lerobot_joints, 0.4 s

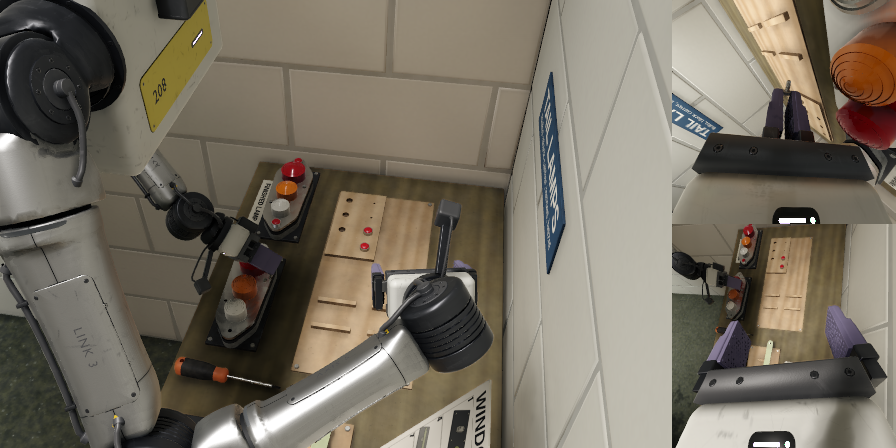R joints 20 30 -27 110 -91 86 -61, 407 -102 379, -21 80 -56, 97 25 -1, 94. L joints -49 4 -22 99 -106 -24 -19, 126 129 100, 83 1 -56, -47 57 -67, 7. Torso joints 691. Camera 423 -656 1010, -15 70 -70, 98 20 -1
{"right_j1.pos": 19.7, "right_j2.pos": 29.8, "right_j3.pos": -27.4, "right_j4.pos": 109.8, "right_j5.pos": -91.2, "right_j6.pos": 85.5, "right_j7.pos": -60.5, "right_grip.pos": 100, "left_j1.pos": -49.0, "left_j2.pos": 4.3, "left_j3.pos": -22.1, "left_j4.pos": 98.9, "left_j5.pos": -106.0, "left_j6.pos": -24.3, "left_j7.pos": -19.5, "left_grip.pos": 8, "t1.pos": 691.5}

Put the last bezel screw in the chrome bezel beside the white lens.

{"right_j1.pos": 19.7, "right_j2.pos": 29.8, "right_j3.pos": -27.4, "right_j4.pos": 109.8, "right_j5.pos": -91.2, "right_j6.pos": 85.5, "right_j7.pos": -60.5, "right_grip.pos": 100, "left_j1.pos": -48.3, "left_j2.pos": 7.6, "left_j3.pos": -29.6, "left_j4.pos": 93.9, "left_j5.pos": -120.8, "left_j6.pos": -36.6, "left_j7.pos": -20.8, "left_grip.pos": 0, "t1.pos": 691.5}
